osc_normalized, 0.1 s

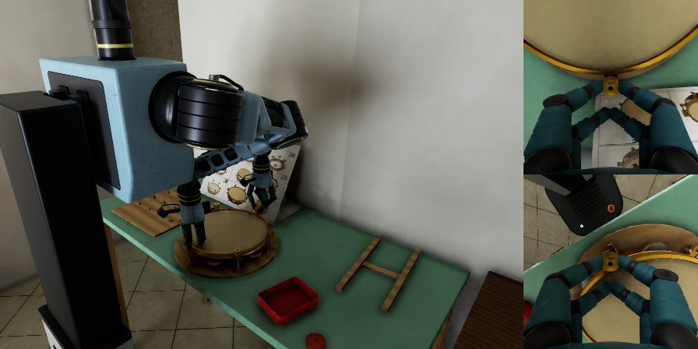R 235 70 81, 0 0 -100, 46 89 0, 13, tips 18 -15 130, 19 15 130, -19 5 127, -19 -5 127. L 536 79 82, 0 0 -100, 7 100 0, 14, tips 19 15 130, 19 -15 131, -19 -6 127, -19 5 127. Base. Camera -268 -658 651, 68 62 -38, 67 -74 0

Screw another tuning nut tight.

[-0.019, -0.012, 0.000, -0.001, 0.000, -0.343, 1.00, 0.000, 0.000, 0.000, 0.000, 0.000, 0.000, 0.000, 0.000, 0.000, 0.000, 0.000, 0.000, -0.015, -0.017, -0.003, -0.001, -0.001, -0.344, 1.00, 0.000, 0.000, 0.000, 0.000, 0.000, 0.000, 0.000, 0.000, 0.000, 0.000, 0.011, 0.009, 0.000, 0.000, 0.000]
